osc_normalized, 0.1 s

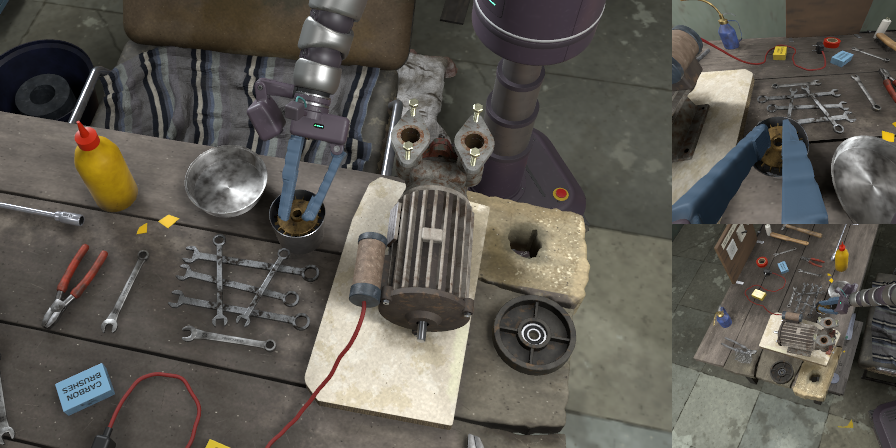R 735 418 528, 49 65 -58, 84 -53 11, 23. Camera 855 1113 1656, -14 -49 -86, -94 35 -4

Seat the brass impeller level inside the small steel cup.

[-0.002, 0.001, -0.014, 0.000, 0.000, 0.000, 0.75]
